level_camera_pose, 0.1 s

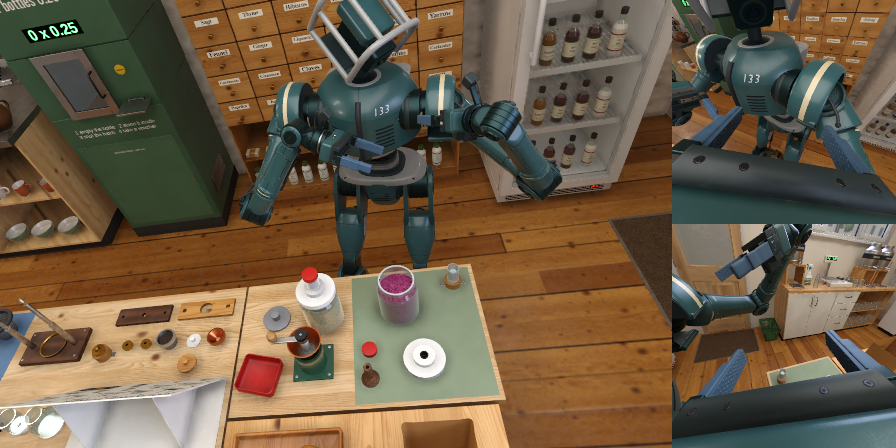R -31 690 852, 90 26 -36, -27 -31 -91, 110. L 150 638 905, -39 43 81, 92 26 30, 110. Base. Camera 1116, -13 72 68, 98 17 0
R492672463590526464473469409110 L537659476461543581592526530110 B500500500

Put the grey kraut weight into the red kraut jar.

L528677466454548574580488558110
